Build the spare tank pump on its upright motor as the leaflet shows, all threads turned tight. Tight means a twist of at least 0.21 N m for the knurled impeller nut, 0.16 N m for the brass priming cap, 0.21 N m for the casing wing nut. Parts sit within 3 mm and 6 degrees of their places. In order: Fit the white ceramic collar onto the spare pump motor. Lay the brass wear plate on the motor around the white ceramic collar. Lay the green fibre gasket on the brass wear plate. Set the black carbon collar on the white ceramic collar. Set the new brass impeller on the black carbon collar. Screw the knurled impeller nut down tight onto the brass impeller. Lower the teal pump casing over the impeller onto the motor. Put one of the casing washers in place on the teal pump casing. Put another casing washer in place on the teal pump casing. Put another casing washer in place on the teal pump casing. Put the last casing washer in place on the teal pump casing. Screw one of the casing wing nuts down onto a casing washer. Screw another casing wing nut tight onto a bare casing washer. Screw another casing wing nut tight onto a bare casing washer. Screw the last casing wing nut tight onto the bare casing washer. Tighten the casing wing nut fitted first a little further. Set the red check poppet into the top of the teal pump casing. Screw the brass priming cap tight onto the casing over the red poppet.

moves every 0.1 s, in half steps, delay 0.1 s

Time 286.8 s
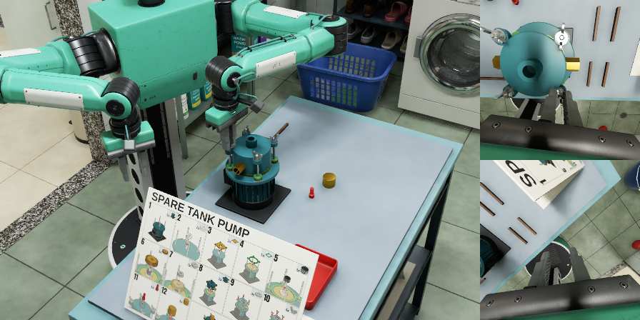C537 R429711522500600500409500458032e339651540 L484723563500600500427500432012e554675623

L501500503500610500500
L501500503500610500500e498510496
L501500503500608500500
L501500503500608500500
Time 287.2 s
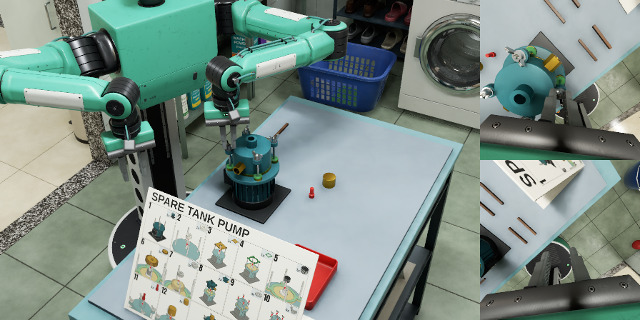C537 R429711522500600500409500458032e339650540 L484723563500600500400500505012e554678623

L501500503500602500526e500506500
L501500503500566500500
L501498503500526500500
hold
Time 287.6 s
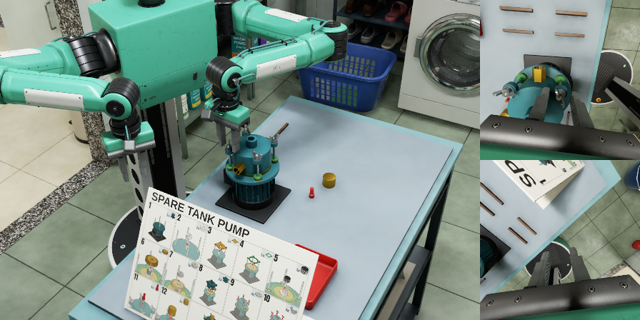C537 R429712522499600500409500458032e339651540 L484724562500600500424500565038e554679623

L499498504500492500500
L501498503500456500500
L501498503500416500500
L502498504500394500500
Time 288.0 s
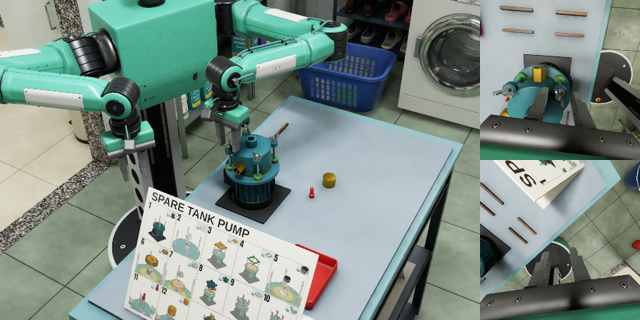C537 R429711522500600500409500458032e339651540 L484723562500600500418500557038e554679622

L502498504500390500500e498492499
L501498503500390500500
L501498503498390499500e499484502
L499500504498390499500
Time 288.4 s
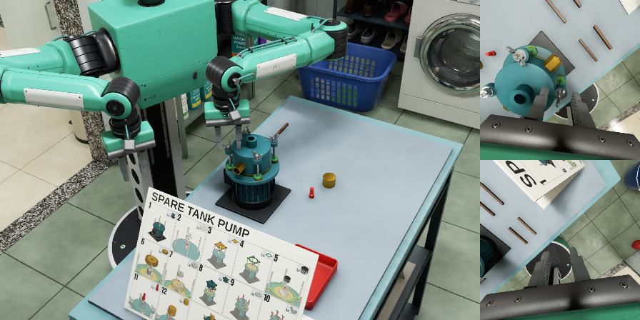C537 R429711522499600500409500458032e339650540 L484723562500600500401500483038e554677623

L501498503500390500500
L501496503499390502500
L501498503500390500500e501486503
L501498503500392500500
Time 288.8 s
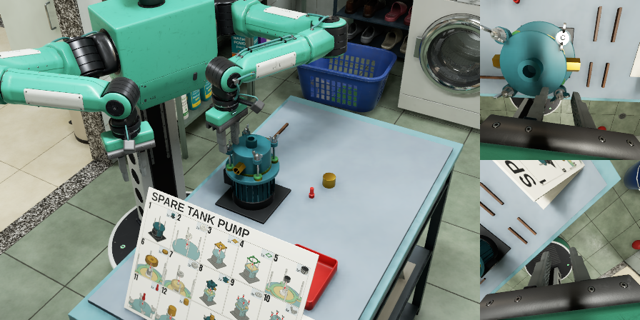C537 R429711522500600500409500458032e339651540 L484723563500600500443500418038e554675623

L501498503500392500500
L501498503500390500500
L501498503500390500500e499484502
L501498503498390499500
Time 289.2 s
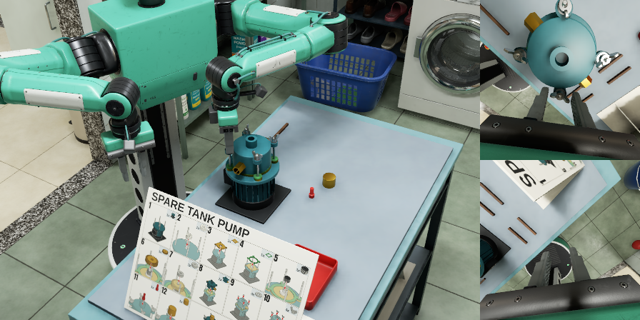C537 R429711522500600500409500458032e339651540 L484723563500600500518500402038e554673623

L499498504498390499500
L499498504500390500500
L501498503499390502500e497488501
L502498501499390502500
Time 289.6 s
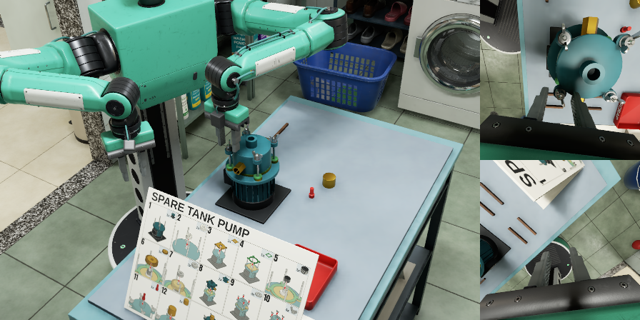C537 R429711522500600500409500458032e339651540 L484723563500600500583500445038e554669624

L501498503500390500500e498480503
L499498504500390500500
L501498503500390500500
L501498503499392502500e496482502
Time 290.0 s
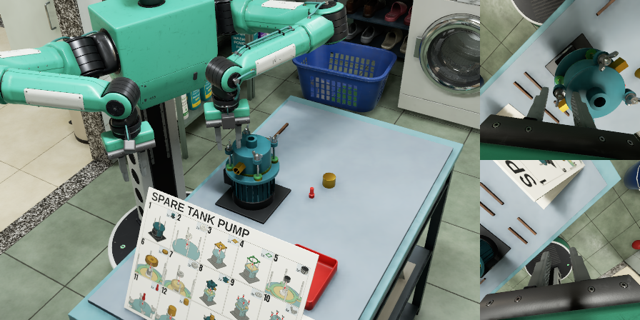C537 R429711522499600500409500458032e339651540 L484723563500600500598500521038e553665624

L501498503499392502500
L501498503498390499500
L501498503500390500500
L501498503500390500500e493476503
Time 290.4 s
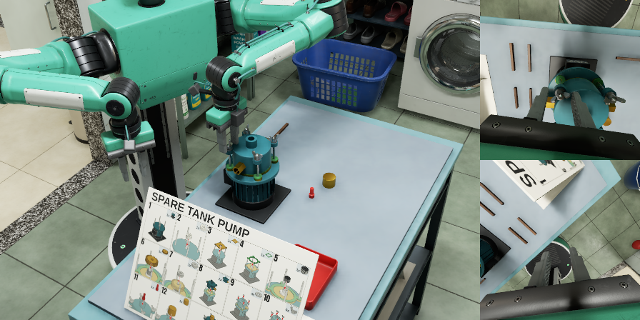C537 R429711522499600500409500458032e339651540 L484723562500600500554500584038e553661625

L501498503500390500500
L501498503498392499500
L499498504497398501500
L499498504499434502500
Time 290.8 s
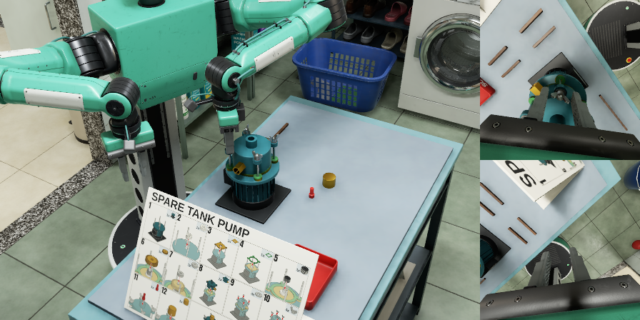C537 R429711522500600500409500458032e339651540 L484723562500600500478500597038e551656626

hold
L502498501500496500500e497496498
L501498503500500500469
L501498503
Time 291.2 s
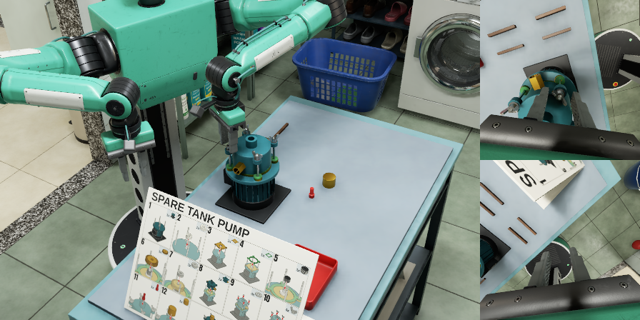C537 R429711522499600500409500458032e339651540 L484723563500600500450500587038e551655626

hold
hold
hold
hold
L502498504498544499500
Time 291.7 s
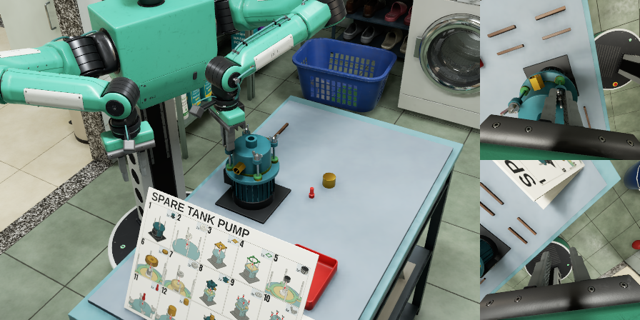C537 R429711522500600500409500458032e339650540 L483723563500600500450500587012e551654626

L502498504498588499500
L503498502500608500500e506528495
L503498502500610500500
L503498502500610500500e503522495
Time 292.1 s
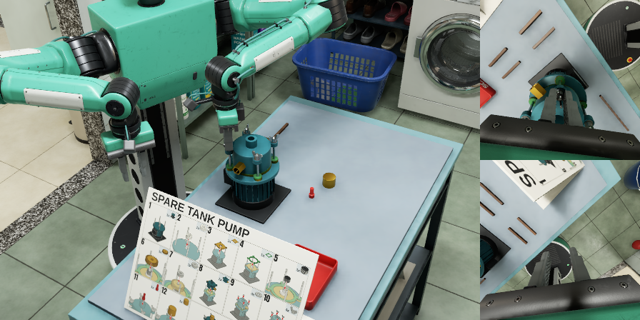C537 R429712522500600500409500458032e339651540 L483723563500600500498500600012e552658626

L504498501500610500500
L504498501498610499500
L503498499498610499500e502522494
L503498499498610499500
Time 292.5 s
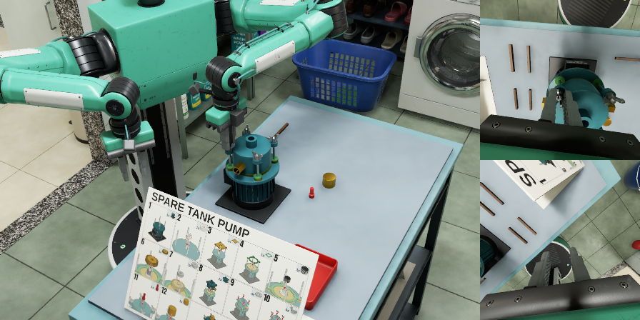C537 R429711522500600500409500458032e339651540 L483723563499600501570500571012e553663625

L503498499500610500500
L501498498500610500500e501518496
L501500498498610499500
L501500498497610501500
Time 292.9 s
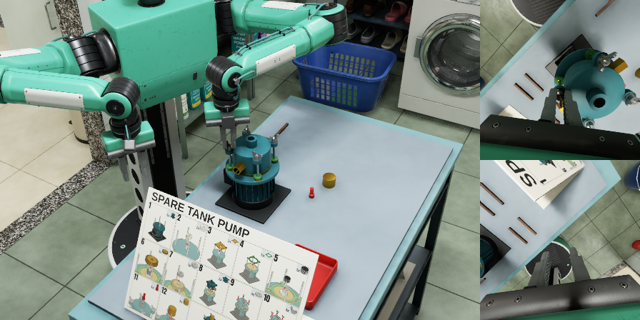C537 R429711522499600500409500458032e339651540 L484723563500600501600500500012e554667624

L501500498499610502500e501518496
L500500500500610500500
L498500499498610499500
L498500499499610502500e501514498
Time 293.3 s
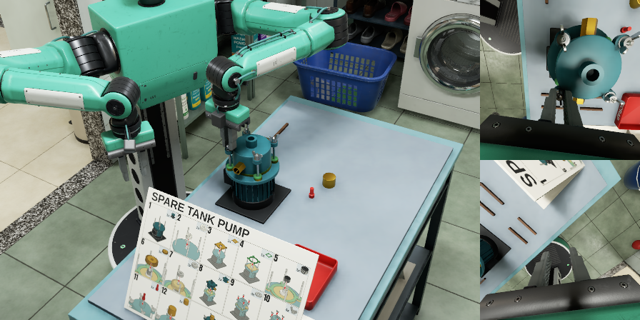C537 R429711522500600500409500458032e339651540 L484723563500600501570501429012e554670624

L497500501499610502500
L497500501499610502500
L497500501500610500500
L499500502500610500500e501512498
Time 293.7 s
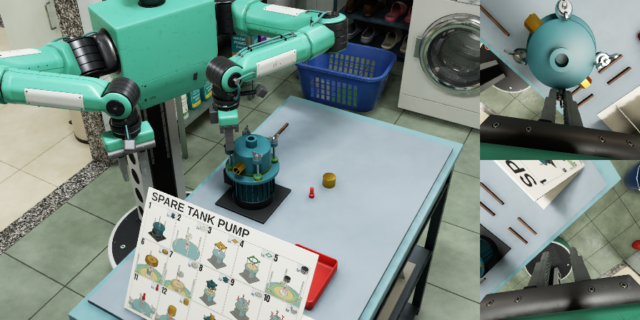C537 R429711522499600500409500458032e339651540 L484723563500600500498500400012e554673623

L498500503500610500500
L498500503500610500500
L498500503500610500500
L498500503502610501500e498512496
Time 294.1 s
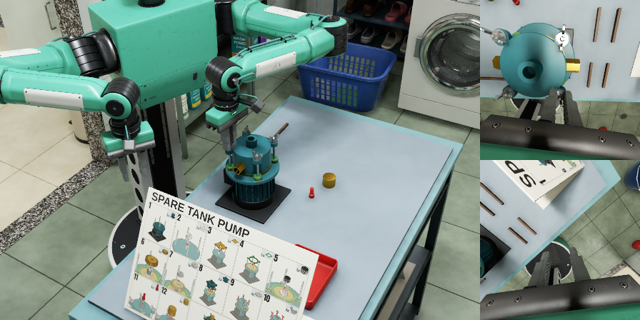C537 R429712522500600500409500458032e338651540 L484723562501600500427500431012e554675623

L499500504502610501500
L499500504500610500500
L499500504500610500500e499514497
L501500506502610501500
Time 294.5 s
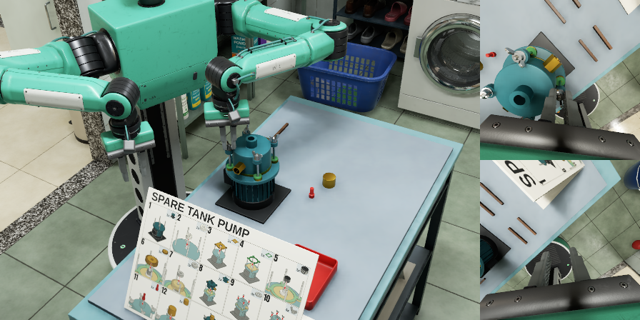C537 R429712522500600500409500458032e338651540 L484723562500600500400500504012e554678622

L501500506502602501526
L502500504500566500500e498504499
L502500504500526500500
hold
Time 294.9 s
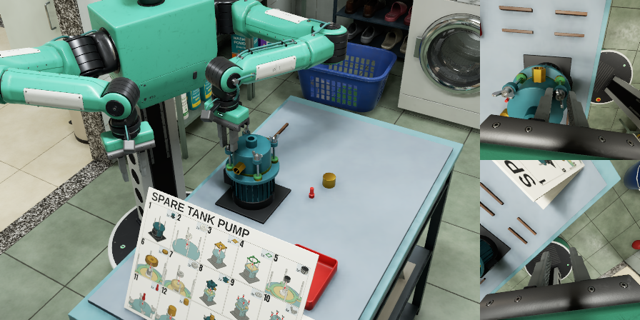C537 R429712522500600500409500458032e339650540 L483724562500600500422500563024e554680622

L501496503500492500500
L501498503500454500500
L501498503500414500500
L501498503500392500500e497492498
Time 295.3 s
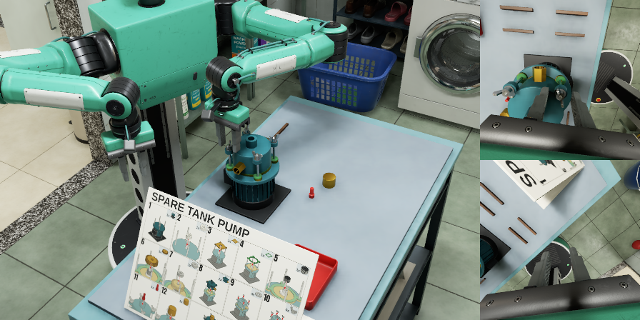C537 R429711522500600500409500458032e339651540 L484724563500600500418500557038e554679623

L501498503500388500500
L499498504500388500500e501486503
L499498504498388499500
L501498503498388499500
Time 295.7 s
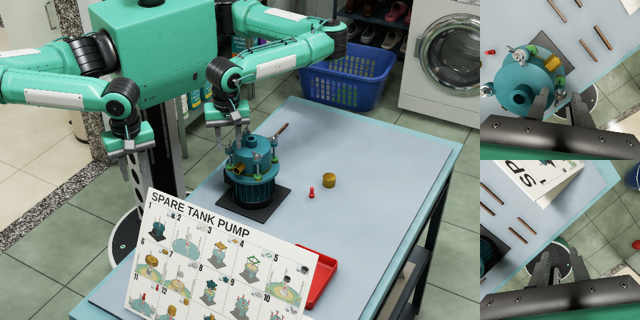C537 R429712522499600500409500458032e339651540 L484724563500600500402500481038e554677623

L501498503500388500500
L501498503499388502500e498492499
L501498503500388500500
L501498503500388500500e501484503
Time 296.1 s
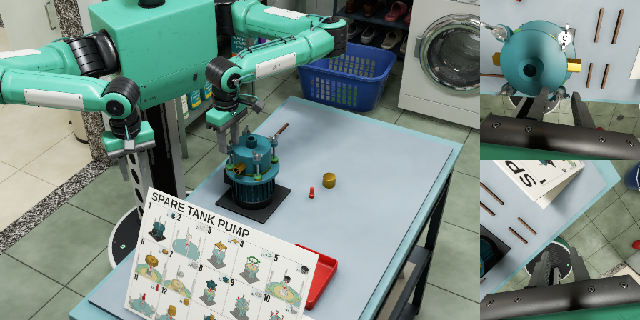C537 R429711522500600500409500458032e339651540 L484724563500600500446500416038e554675623

L501500503500388500500
L501496503498388499500
L501498503498394499500
L501498503500432500500
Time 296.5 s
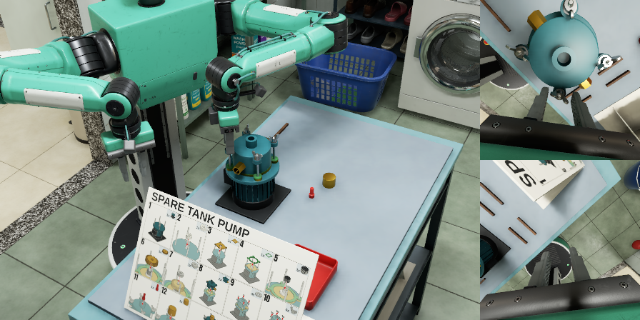C537 R429712522499600500409500458032e339651540 L484724562500600500524500403038e554672623

hold
L501498503500496500500
L501498503500500500469
hold
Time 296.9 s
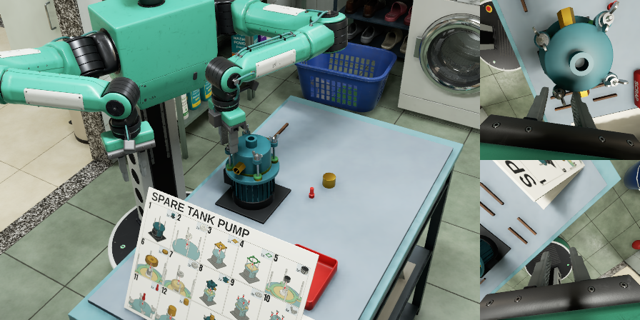C537 R429711522500600500409500458032e339651540 L484724562500600500552500414038e554672623

hold
hold
hold
hold
L502498504500546500500e502502501
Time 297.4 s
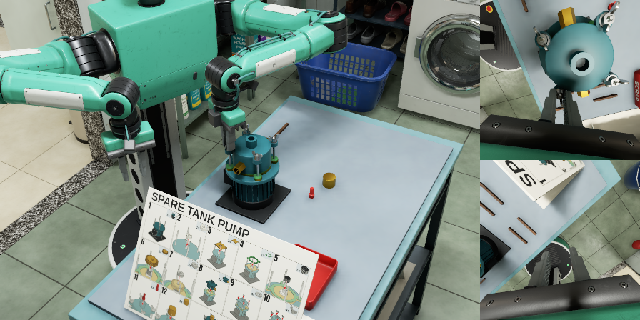C537 R429711522500600500409500458032e339651540 L483724563500600501552501414012e554672623

L502498504500592500500
L502498504500612500500
L502498501500604500500e501512498
L502498501499568502500
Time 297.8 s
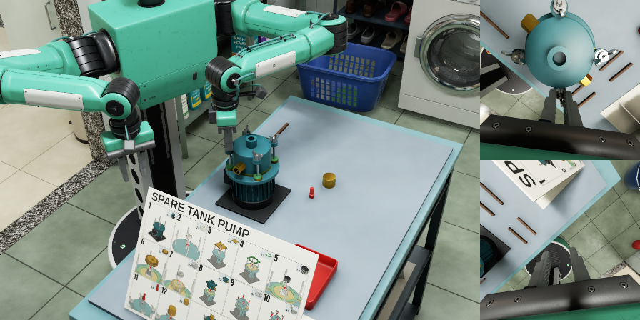C537 R429712522500600500409500458032e339651540 L483724563500600501493501400012e554674623

hold
hold
L502498501498502499500
L502498501498506499500
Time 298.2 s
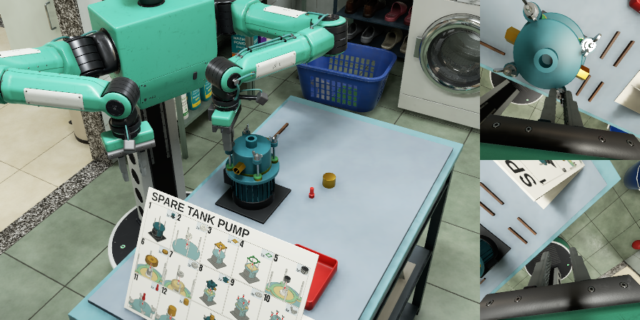C537 R429711522500600500409500458032e339651540 L484724563500600501474501404012e554674623

L502498501498534499500
L502498501498558499500
L502498501500546500500
hold
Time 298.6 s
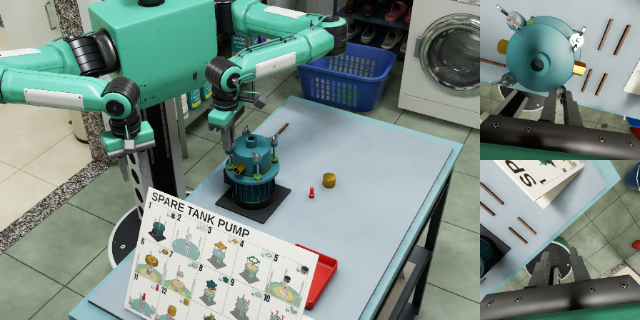C537 R429711522500600500409500458032e339651540 L484724563500600500451501413013e554675623

hold
hold
L502498501497504501519
hold
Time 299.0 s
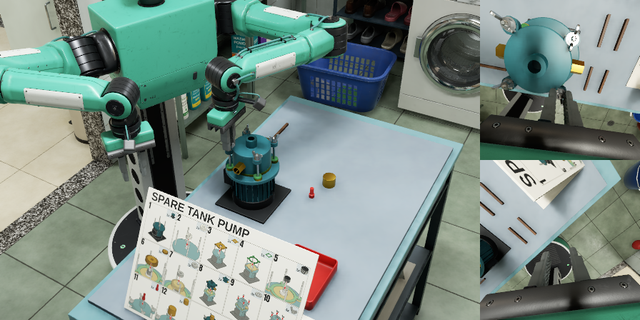C537 R429711522500600500409500458032e339651540 L484724563500600501448501415013e554675623

hold
L499498504500500500500
hold
hold
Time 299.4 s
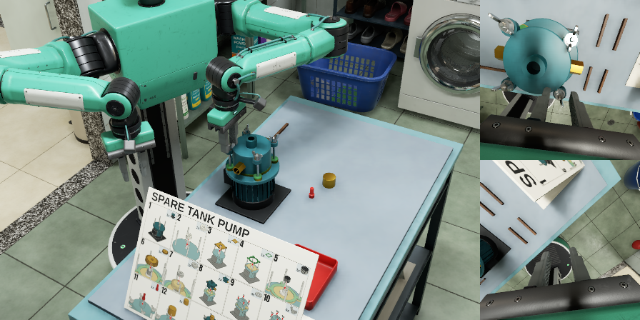C537 R429711522499600500409500458032e339651540 L484724563500600500447500415032e554676623

hold
L502474504500496500500
L504448508500486500500e500466507
L511436520500462500500
L518444534500436500500
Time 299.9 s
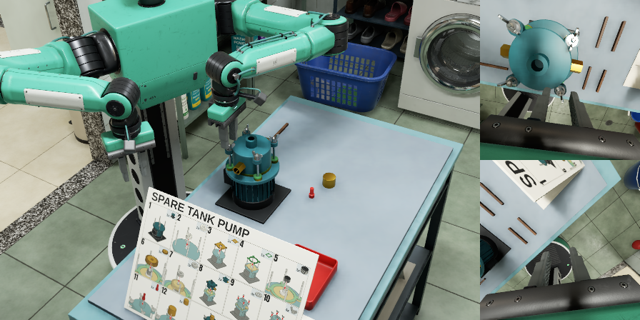C537 R429712522499600500409500458032e339651540 L484719563500600500450500413032e554672624

L523460540500420500500
L527476543500412500500e527474538
L527492543500410500500
L525502541500410500500
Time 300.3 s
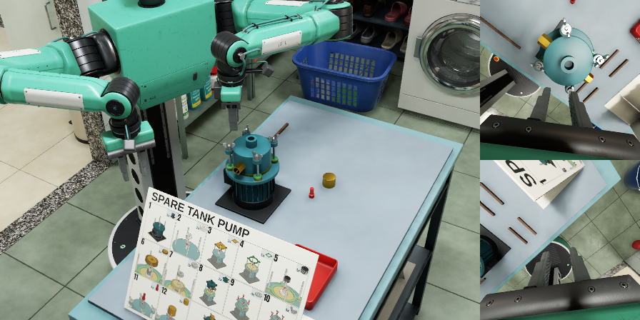C537 R429711522500600500409500458032e339651540 L488710570500600500502500400032e559665630

L523516540500412500500
L523526538500418500500e525498534
L519540532500434500500
L515548525500452500500
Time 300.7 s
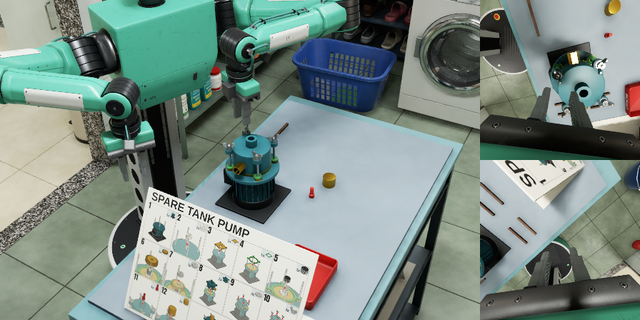C537 R429711522500600500409500458032e339651540 L493713578500600500560500420032e564664638

L508548513500474500500
L503538507500490500475
L501520503
hold
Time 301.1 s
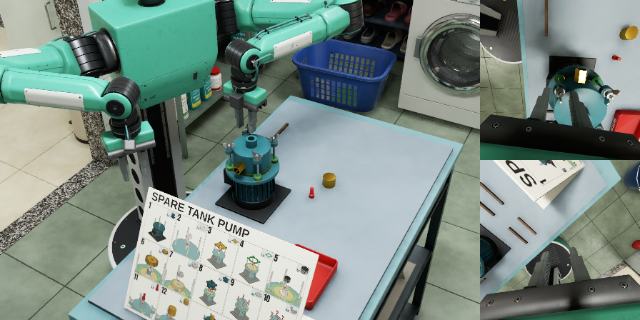C537 R429711522499600500409500458032e339651540 L495723581500600500577500436026e567668640

hold
L501498503
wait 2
L501498503500536500500
L501498503500570500500
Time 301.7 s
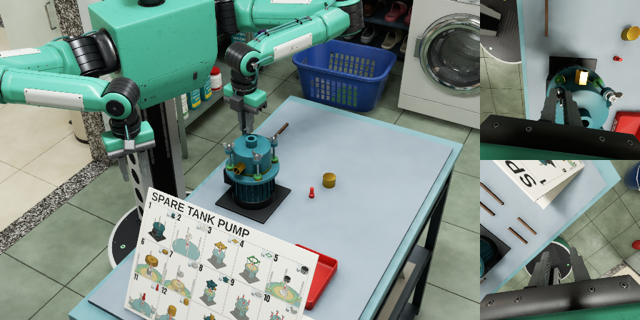C537 R429711522500600500409500458032e339651540 L495723581500600500577500436012e567668640

L501498503500586500500e501512498
L501498503500586500500
L501498503500586500500
L501498503500588500500e503510499
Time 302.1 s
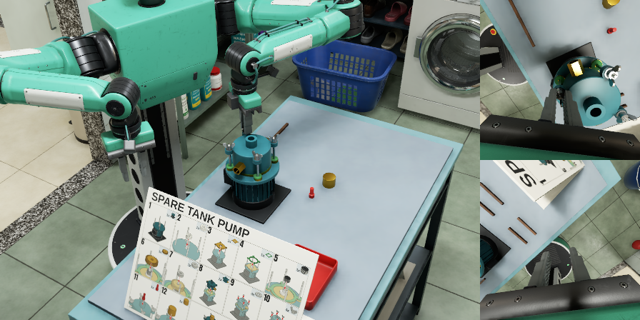C537 R429712522499600500409500458032e339651540 L495723581500600500532500405012e567670640

L501498503500588500500
L501500503500582500500
L501500503500552500500
hold
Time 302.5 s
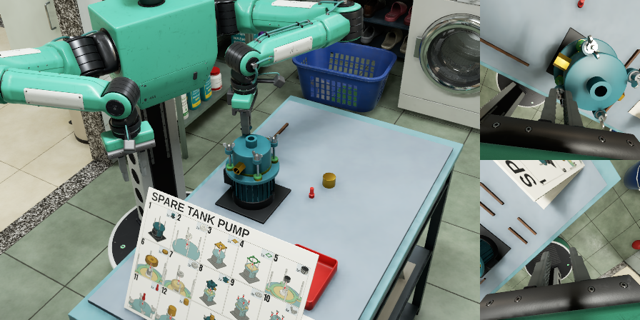C537 R429711522500600500409500458032e339651540 L495723581500600500471500404012e567673639

L501498503500506500500
hold
hold
L501500503500502500520
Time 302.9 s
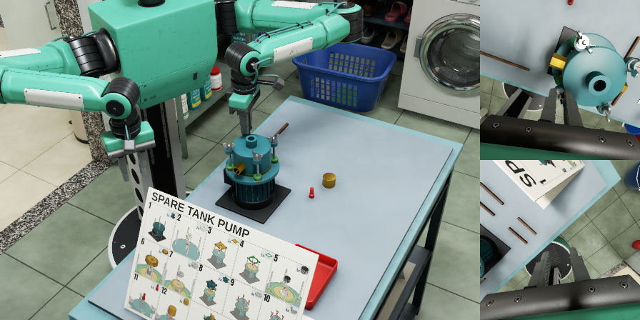C537 R429711522500600500409500458032e339651540 L495723581500600500463500407012e567673639

hold
hold
L501498503
hold
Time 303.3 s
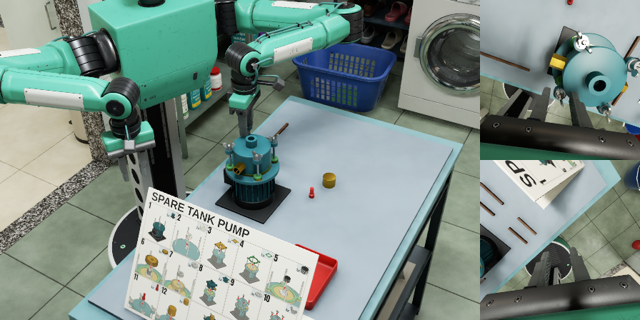C537 R429711522499600500409500458032e339651540 L495724581500600501462501407032e567673639

hold
L502474501
L508448498499500502497
L533428491
L560428483e509470526
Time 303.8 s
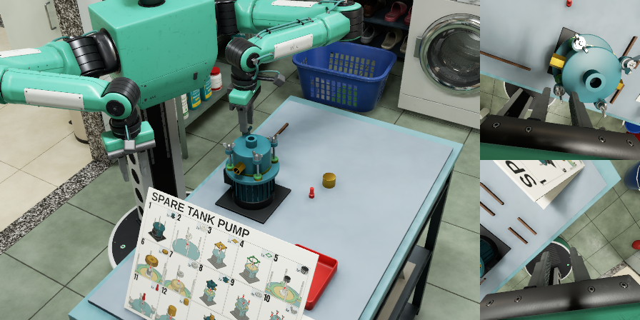C537 R429711522499600500409500458032e339651540 L496719580500600500462500407029e567671640

L586448474e515480532
L601476470
L608510467
L603536467
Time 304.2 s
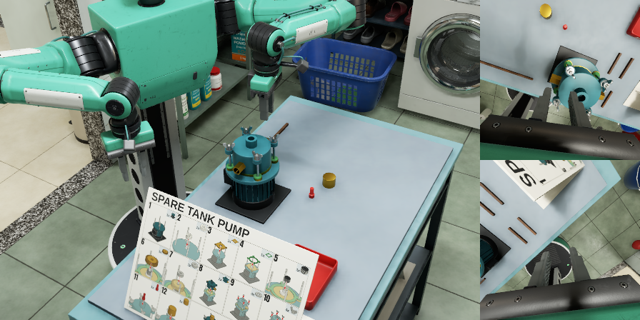C537 R429711522500600500409500458032e339651540 L512708575499600500462500407029e570667646

L591562470
L577580476e510538510
L561596481499500497500
L549602485
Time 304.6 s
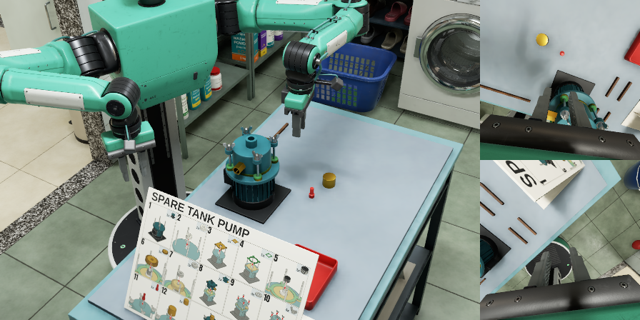C537 R429711522499600500409500458032e338651540 L531720568499600501462500407029e574675651

L534608489
L525608493
L514598497e499542497
L507584500
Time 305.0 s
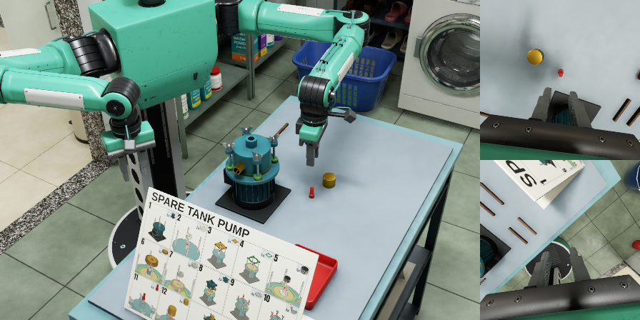C537 R429711522499600500409500458032e338651540 L540742565500600500462500407029e575686651

L503560499
L500540500
L501518503
hold
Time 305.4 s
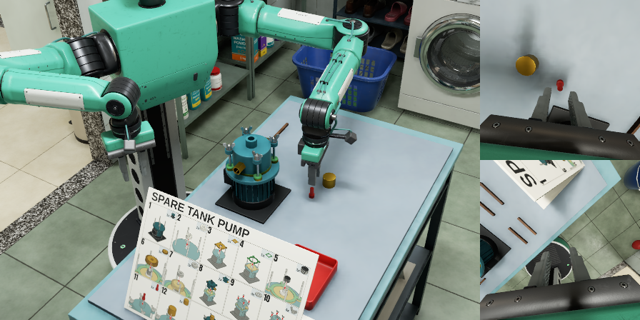C537 R429711522500600500409500458032e338651540 L541756564500600500462500407029e575692651

hold
hold
L493520503
L491540503
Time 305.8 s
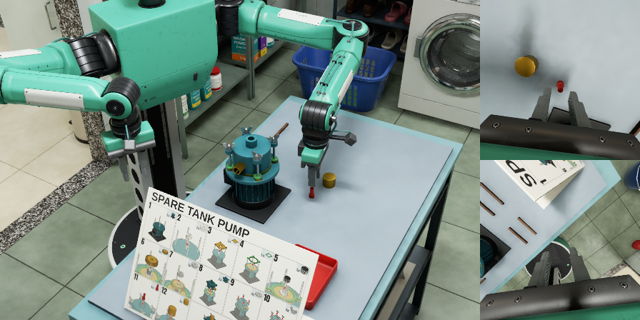C537 R429711522499600500409500458032e338651540 L541757565500600500462500407029e575692651

L492542504
L498528503
L499516504
hold
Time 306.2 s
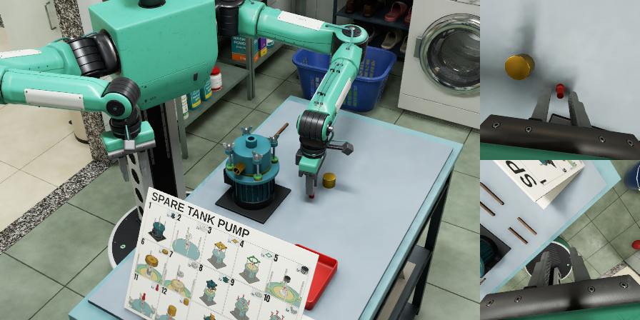C537 R429711522499600500409500458032e338651540 L539765565500600500462500407029e574696651

hold
L500498500500500500471
hold
L499498502
